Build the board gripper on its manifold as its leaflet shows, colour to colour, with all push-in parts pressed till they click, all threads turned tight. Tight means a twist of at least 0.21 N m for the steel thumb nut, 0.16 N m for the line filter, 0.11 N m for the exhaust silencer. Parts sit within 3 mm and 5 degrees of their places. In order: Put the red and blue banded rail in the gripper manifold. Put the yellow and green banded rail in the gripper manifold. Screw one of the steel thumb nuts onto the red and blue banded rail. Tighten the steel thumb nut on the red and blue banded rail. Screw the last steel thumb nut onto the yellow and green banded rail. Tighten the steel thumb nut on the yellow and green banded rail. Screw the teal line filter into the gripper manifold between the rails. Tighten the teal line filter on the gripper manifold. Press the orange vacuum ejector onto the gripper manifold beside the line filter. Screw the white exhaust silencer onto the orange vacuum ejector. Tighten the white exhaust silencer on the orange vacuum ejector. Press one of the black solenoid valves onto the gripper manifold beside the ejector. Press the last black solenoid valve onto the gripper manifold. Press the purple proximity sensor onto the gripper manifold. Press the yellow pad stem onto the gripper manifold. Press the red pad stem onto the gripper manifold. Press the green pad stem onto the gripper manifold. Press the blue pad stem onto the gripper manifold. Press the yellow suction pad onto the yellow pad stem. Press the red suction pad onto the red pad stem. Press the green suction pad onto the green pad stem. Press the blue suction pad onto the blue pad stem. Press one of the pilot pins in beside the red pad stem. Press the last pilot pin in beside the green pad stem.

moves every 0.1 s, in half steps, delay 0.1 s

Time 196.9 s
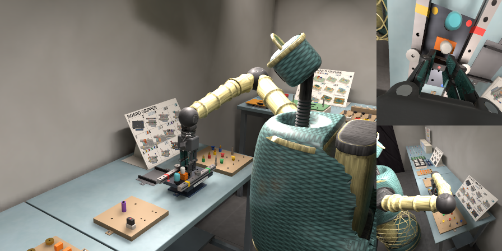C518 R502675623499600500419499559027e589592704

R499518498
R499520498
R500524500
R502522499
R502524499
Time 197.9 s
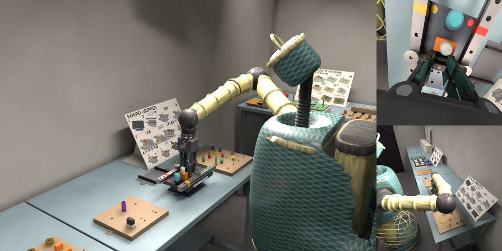C518 R502677623500600500419500559027e588592704

hold
hold
R502498499
R502496499
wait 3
R501498497499500498512
hold
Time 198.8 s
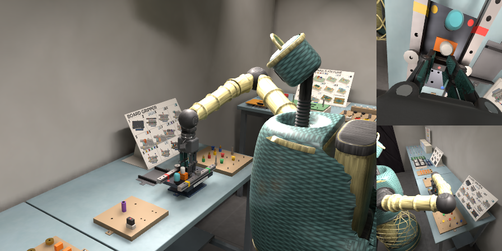C518 R502677623499600500419500559027e588592704

R500500500
hold
hold
hold
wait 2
R499484498
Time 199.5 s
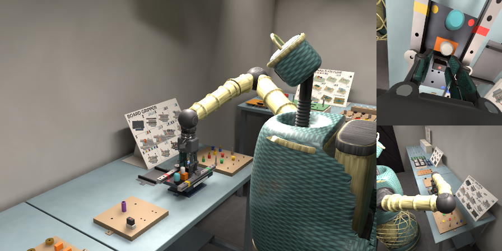C518 R502677623500600499419500559039e588592704

R499466498e505488496
R496450493e505480494
R490444482e494472487
R475446460e465466475
R459450435e436462463
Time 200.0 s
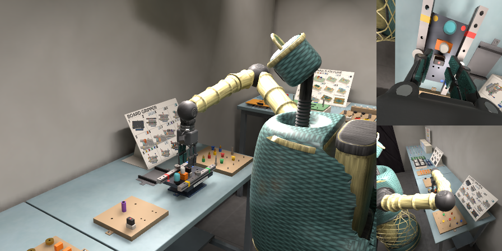C518 R500665621500600499419500559039e589587702

R452466419502500499500e419464456
R448480413e411472450
R448494413e410480446
R448500413e412486445
R448506412e413490443
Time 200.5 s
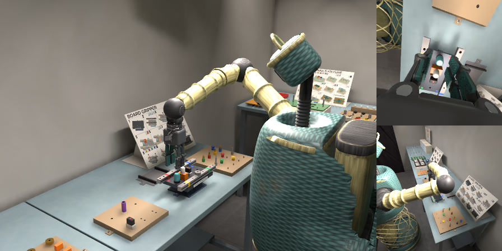C518 R487659599500600501419500559039e567579689

R446510412e417494440
R446514414e418498437
R448516413499500503500e422502436
R448518413e425506433
R449522415e426510431
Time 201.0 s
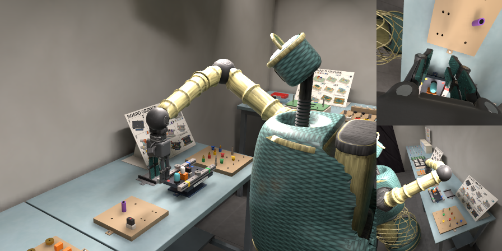C518 R472662574500600500419500559039e543577672

R449524415e430512429
R449528417e433514426
R449530417e435520426
R447532418e437526425
R451536423e445528429
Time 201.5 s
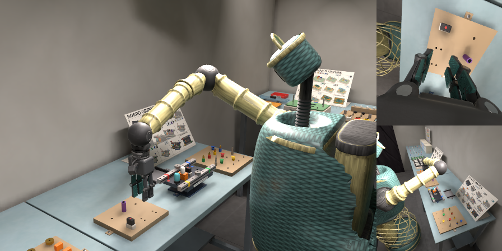C518 R458669551501600500419500559039e523581651

R458540431e453526435
R471536454e467522456
R484526474e480518475
R493514490
R497506499
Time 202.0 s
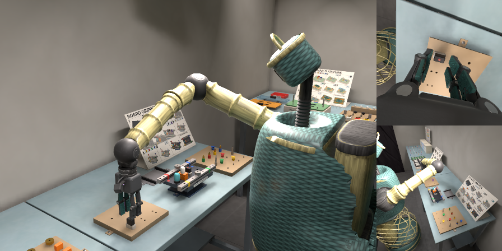C518 R450678537500600500419500559039e512587636

hold
hold
R501508502
R501518502
R502528499
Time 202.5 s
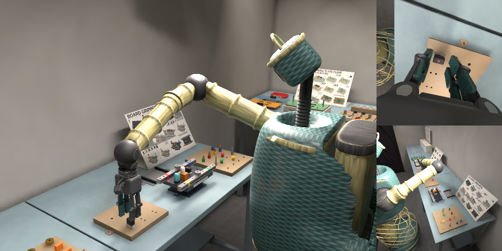C518 R450680538500600500419500559039e511588636

R502532499
R500528500e494518500
R500520500
hold
R500502500
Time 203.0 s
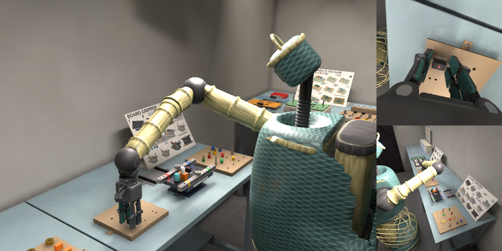C518 R450687538500600500419500559039e510592636

R500500500500500500461
hold
hold
hold
hold
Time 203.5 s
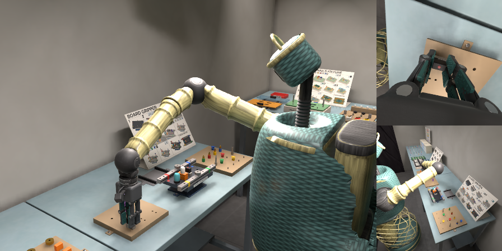C518 R450687538500600500419500559027e510592636

hold
R500482500
R503464503
R513450521e520476523
R525444540e533472544
R538446562e546468561
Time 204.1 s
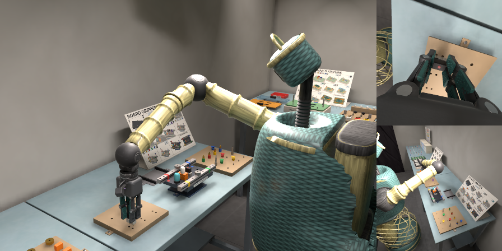C518 R451680540499600500419500559027e512588638

R546450574e555468571
R549454579e560472573
R551460583e565476574
R551464585e569480573
R551466585e572484572
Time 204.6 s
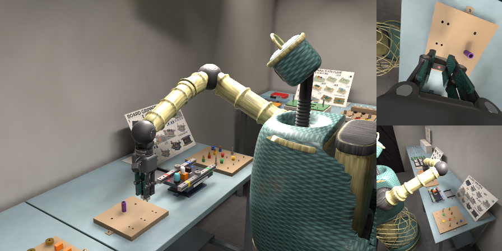C518 R463667559499600499419499559027e528580657

R553470584e574488571
R554474586e578490568
R552476588e581494567
R552480588e583500564
R554482588e588502563
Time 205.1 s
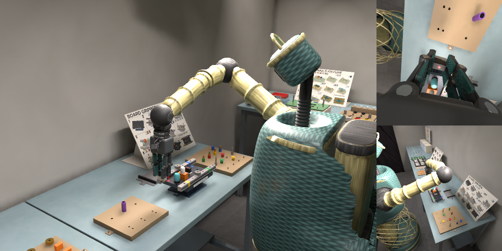C518 R478659583499600499419500559027e550577677

R554484588e590508560
R554488588e591512558
R554492588e594514553
R553498590e595520550
R555506590e596526548
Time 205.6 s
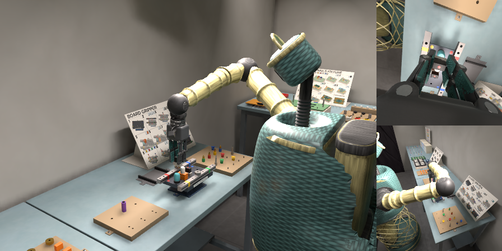C518 R493655607499600499419500559027e575579694

R554518586e591532543
R549534579e583540539
R535554558
R521568535
R509562514
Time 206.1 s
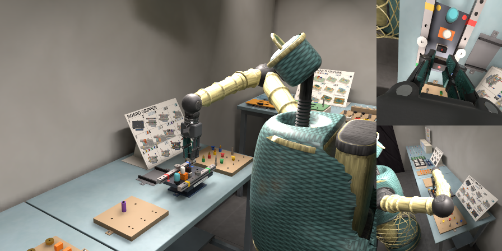C518 R506663629499600499419500559027e598589705

R501544502e494522506
R500520500
hold
hold
hold
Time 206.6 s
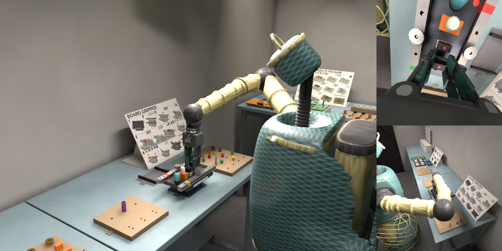C518 R507673631500600500419500559027e599593707

R499500498
hold
R499500498
hold
R499500498
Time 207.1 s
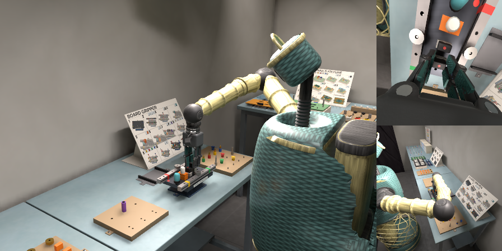C518 R507673631500600500419500559027e599593707

hold
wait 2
R499498498
R499500498
R499504498
R500508500
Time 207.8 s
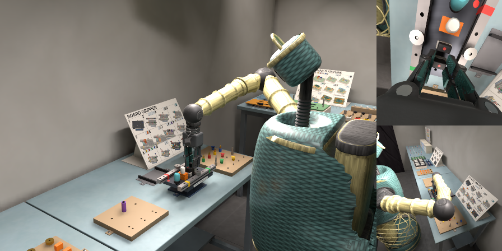C518 R507673631500600500419500559027e598593706

R500512500
R500514500
R499516498
R499520498
R500522500
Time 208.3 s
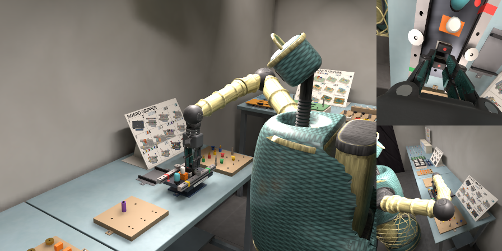C518 R507674631500600500419499559027e598593706

R500522500
R500524500
R499528498
R498502501
hold
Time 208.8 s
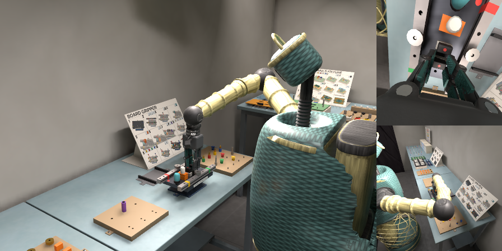C518 R507675631499600500419499559027e598594706

hold
hold
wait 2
R499498498
R499496498
hold
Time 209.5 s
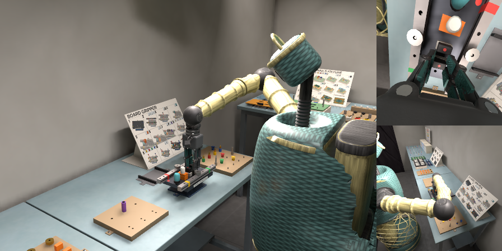C518 R507675631500600500419500559027e598593706

hold
hold
R499498498500500500512
R499500498
hold
hold
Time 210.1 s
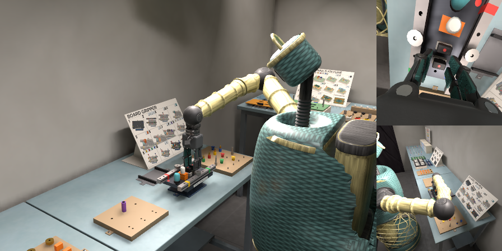C518 R507675630500600500419500559039e598593706

hold
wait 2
R497482497
R491462490e496484495
R470450471e468474485
R449448449e435466472
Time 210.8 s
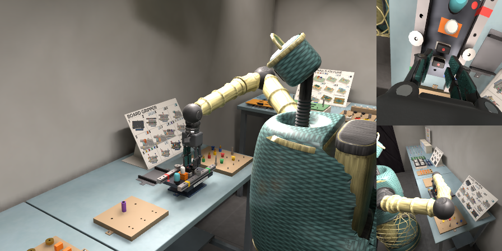C518 R506671630500600500419500559039e597591706

R431460433e410464461
R423476425e400470453
R422488424e399478450
R422494424e400484447
R422500424e401490445
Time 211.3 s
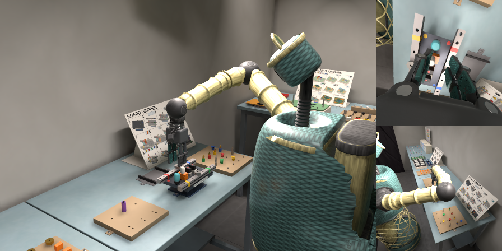C518 R488662613500600500419500559039e574583695

R419506422498500501494e405496442
R419510422e408502438
R423512426501500502489e412506437
R423516426e415508434
R422522424e416514432
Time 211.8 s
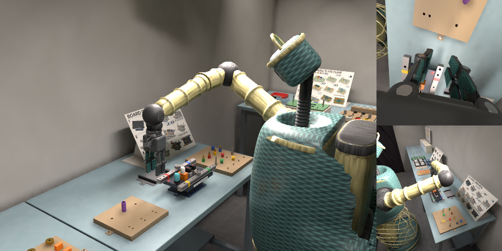C518 R466663592501600500419501559039e547582678

R422526424e420518431
R425530427e427522433
R431538431e431528433
R437544438e439532437
R454542458
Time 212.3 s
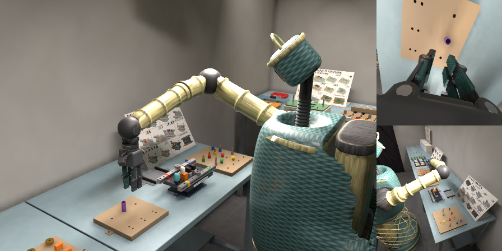C518 R446671571501600500419501559028e525587658

R475536479
R492520494
hold
hold
hold
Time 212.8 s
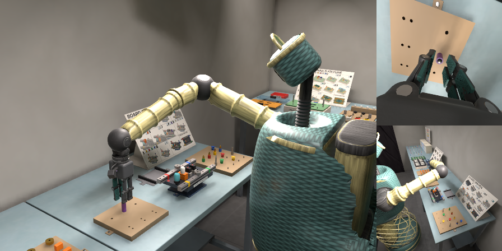C518 R439678565500600500419500559028e518591651

hold
hold
R501500502
hold
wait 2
R500508500
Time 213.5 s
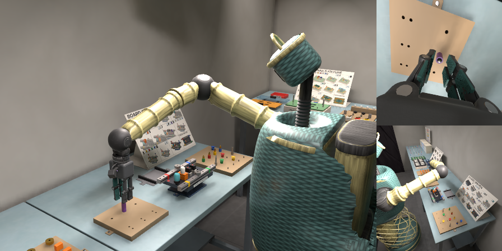C518 R439678566500600500419500559028e519591652

R500518500
R500530500e495520504
R500534500
R500528500
R500518500
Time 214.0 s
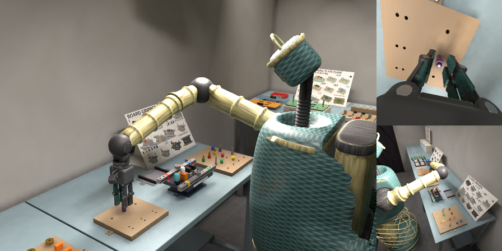C518 R439685566500600500419500559028e517595652

hold
R500504500
R500500500500500500472
hold
hold
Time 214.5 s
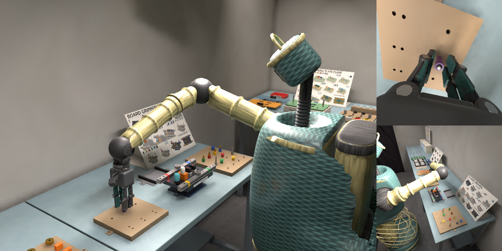C518 R439687566500600500419500559022e517596652

hold
hold
hold
R503484501
R506466505e511486509
R522452523e527476527
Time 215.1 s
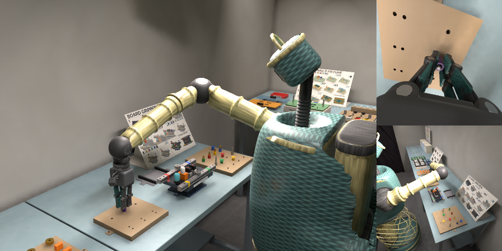C518 R439685566500600500419500559013e517595652

R540448542e543468543
R557448556e558464559
R566452565e569466567
R570456571e573472567
R572460572e580476569
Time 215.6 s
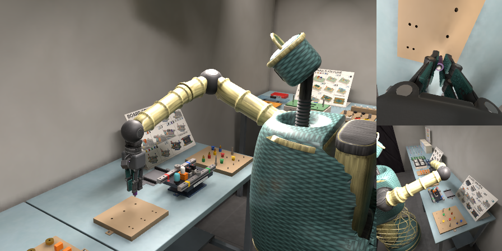C518 R451672578499600500419499559013e530586665

R572462572e584478568
R572466572e585484564
R575468573e590486562
R575472573e592492560
R575474575e595496558
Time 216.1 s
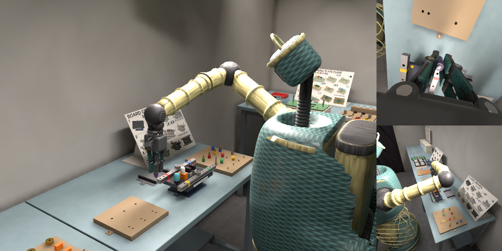C518 R471662597499600500419499559013e554581683

R574478576e599500557
R575482575e602504552
R575484575e603508548
R576490577e608512546
R576498577e607522542
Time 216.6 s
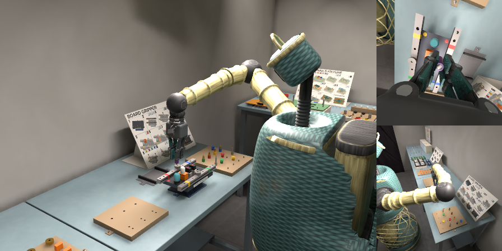C518 R492657618499600500419499559013e582582698

R575512575e607532540
R570526571e601536536
R554550552e571540526
R533568534e538542520
R513564515e510530512
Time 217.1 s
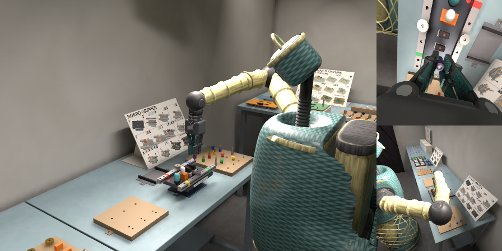C518 R511662637499600500419500559013e608591707

R503546503
R501524497
hold
hold
hold
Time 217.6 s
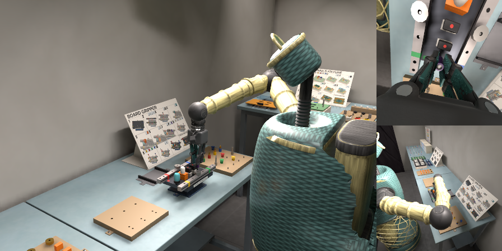C518 R513673639500600500419500559013e609595709

hold
hold
hold
R499498498
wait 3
R499502498
R499504498498500501500
R499506498
R500508500
R500510500
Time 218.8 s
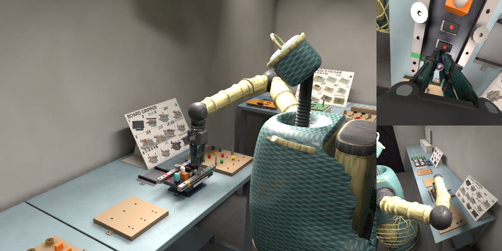C518 R513673638500600499419500559013e609596709

R500510500
R500516500
R500520500
R500524500
R498500501
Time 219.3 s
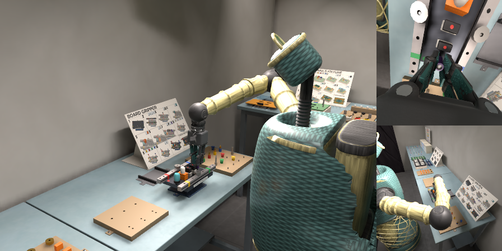C518 R513674639499600499419500559013e609596709

hold
hold
hold
hold
hold
hold
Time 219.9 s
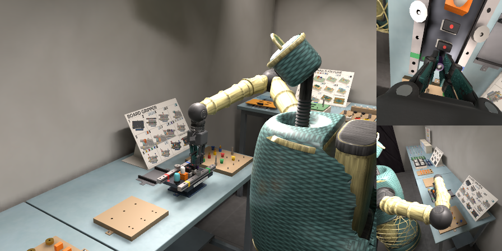C518 R512674639500600499419500559013e609595709

R501498497
R503496497
R502500499
R500506500
R499510498
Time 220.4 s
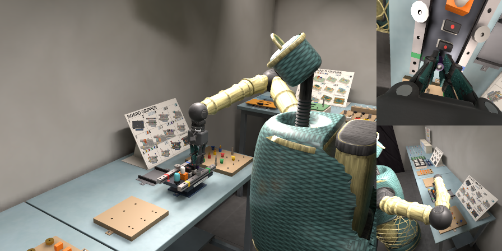C518 R513674639500600499419500559013e609595709

R499510498
R499510498
R499510498
R501510497
R499514498
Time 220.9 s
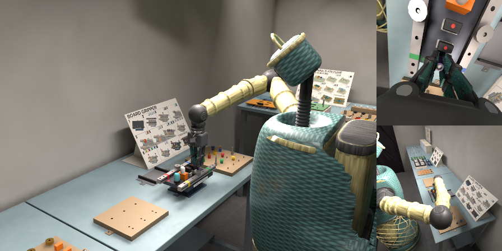C518 R513676639500600500419500559013e608596709

R499518498
R499522498
R501526497
R500500500500500500500
R499500498
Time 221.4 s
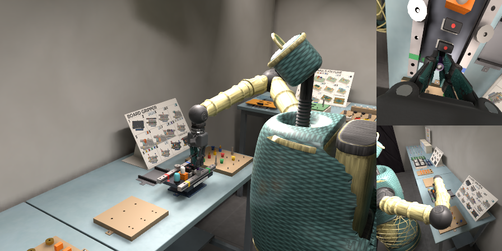C518 R513676639499600500419499559013e608596709

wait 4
R499498498
R499496498
hold
hold
hold
R501498497500498500515
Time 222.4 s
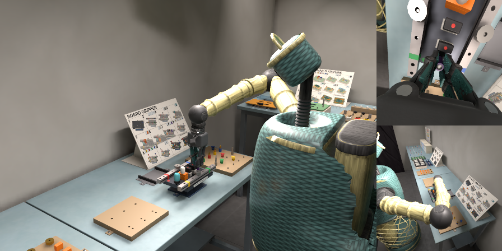C518 R513676639500600500419500559013e608595709

hold
hold
hold
R498502501
hold
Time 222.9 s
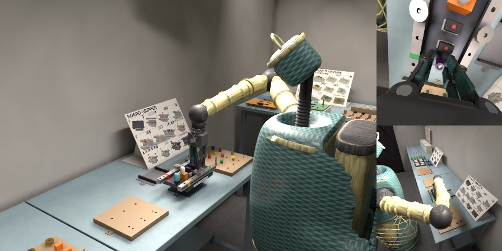C518 R513676639499600500419500558028e608595709

hold
hold
R501484497
R501468502
R507462517e528494502
R514466538e546506507
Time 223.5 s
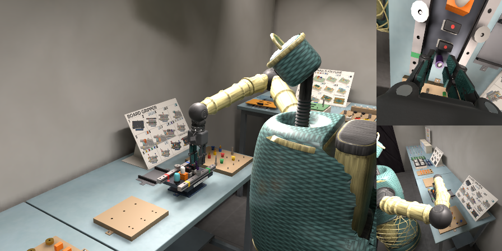C518 R513672639499600500419500558028e609593708

R524476566e566516509
R530486585e581526511
R535494594e584532508
R535502594e581536506
R535508594e574534502
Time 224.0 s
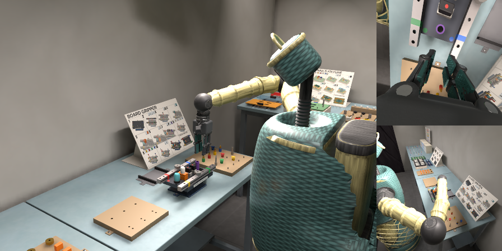C518 R520667657499600500419500558028e628599710

R534512596e571534501
R533514594e565536499
R535516592e558536497
R535520592
R535524592
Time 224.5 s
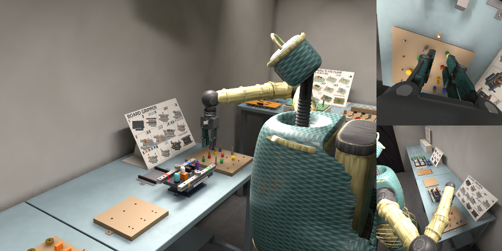C518 R530670683499600499419500558028e648609710

R531528587502502499500
R528532577
R518530553
R511526530
R504514511
